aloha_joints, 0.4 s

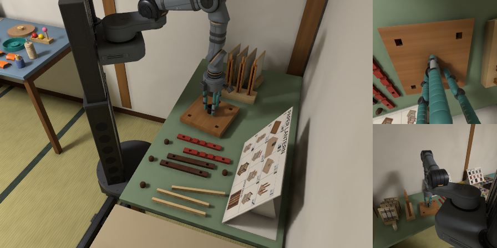R joints -4 49 64 116 91 1 53, 439 -201 57, 1 1 -100, 16 99 1, 49. Torso joints 854. Base. Camera 46 -1245 999, 18 70 -69, 97 -24 0
[-0.074, 0.850, 1.118, 2.025, 1.584, 0.016, 0.929, 0.39, 0.854, 0.000, 0.000, 0.000]

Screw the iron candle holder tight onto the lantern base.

[-0.072, 0.836, 1.119, 2.026, 1.118, 0.005, 0.486, 0.39, 0.854, 0.000, 0.000, 0.000]
